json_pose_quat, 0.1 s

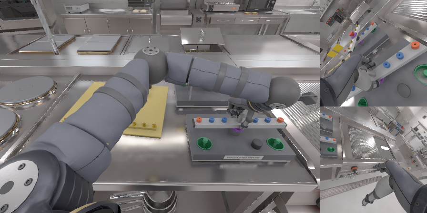R 458 -328 350, 0 0 -100, 100 0 0, 96, tips 15 -12 123, 21 106 124, 4 106 125, -13 107 122, -28 104 102. L 602 109 100, -3 2 -100, -75 -66 1, 31, tips 15 -22 124, 24 -68 126, 6 -68 125, -10 -43 56, -22 -42 51. Base. Head 41 39. Camera 115 57 500, 58 51 -64, 66 -75 0
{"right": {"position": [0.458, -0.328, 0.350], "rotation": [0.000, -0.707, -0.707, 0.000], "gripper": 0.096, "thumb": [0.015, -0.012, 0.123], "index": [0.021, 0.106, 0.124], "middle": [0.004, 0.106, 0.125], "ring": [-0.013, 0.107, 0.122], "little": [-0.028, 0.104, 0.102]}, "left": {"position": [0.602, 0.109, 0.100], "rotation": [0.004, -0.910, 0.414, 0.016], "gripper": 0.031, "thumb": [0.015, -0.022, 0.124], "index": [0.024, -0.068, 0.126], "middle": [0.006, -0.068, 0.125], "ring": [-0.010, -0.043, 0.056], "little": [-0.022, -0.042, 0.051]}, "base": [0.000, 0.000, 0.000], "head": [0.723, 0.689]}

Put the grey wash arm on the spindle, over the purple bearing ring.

{"right": {"position": [0.458, -0.329, 0.350]}, "left": {"position": [0.602, 0.108, 0.101], "rotation": [0.004, -0.910, 0.414, 0.017], "gripper": 0.016, "thumb": [0.015, -0.028, 0.123], "index": [0.024, -0.065, 0.125], "middle": [0.006, -0.065, 0.124], "ring": [-0.010, -0.042, 0.056], "little": [-0.021, -0.042, 0.051]}}
